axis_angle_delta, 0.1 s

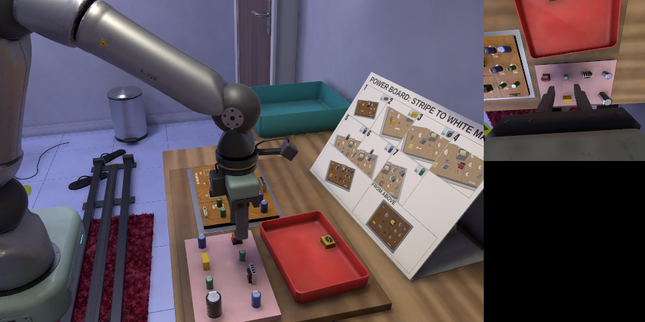R 485 -143 113, 0 0 -100, 2 -100 0, 37. Base. Camera 381 -693 561, 17 85 -49, 98 -21 -1

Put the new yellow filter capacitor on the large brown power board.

position: -4.7 -0.2 -0.3; rotation: 0.00 0.00 -1.00 1.0
base: 0.0 0.0 0.0
